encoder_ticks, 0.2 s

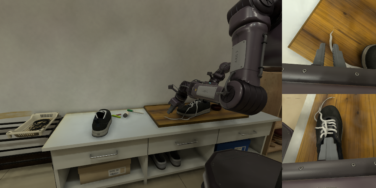R joints 61 30 -83 70 -52 25 -154, 499 7 557, -15 75 -64, 98 20 0, 0. L joints -25 17 -5 113 11 -61 -147, 418 306 479, 46 21 -86, 47 -88 4, 16. Torso joints 471. Base. Camera -331 704 808, 94 -25 -25, -25 -97 2
2742,2384,1099,2850,1454,2333,293,0,1762,2247,1991,3333,2176,1358,376,16,471,0,0,2048

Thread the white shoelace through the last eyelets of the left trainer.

2742,2383,1098,2850,1454,2333,293,0,1730,2284,2015,3338,2084,1449,352,16,471,0,0,2048
